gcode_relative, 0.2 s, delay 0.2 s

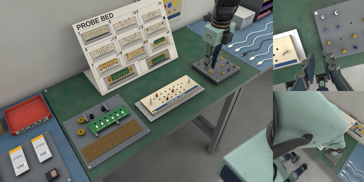R 452 -177 93, 0 0 -100, 6 -100 0, 20. Base. Camera -8 411 690, 61 -32 -72, -51 -86 -5

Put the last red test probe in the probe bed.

G91 G1 X-3.5 Y-45.8 Z-1.9
